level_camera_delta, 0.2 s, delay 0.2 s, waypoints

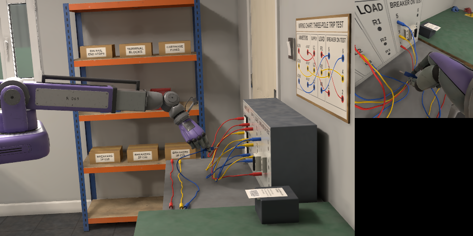R 90 455 1812, 42 86 30, 34 16 -93, 0, tips 16 41 121, 16 63 122, 7 32 71, -8 29 64, -17 31 57. Base. Camera 1391, -1 18 98, 100 5 0

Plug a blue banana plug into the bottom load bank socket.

R581554468501536504500t502513494i502486497m500500500r500500499l501500502 B500500500
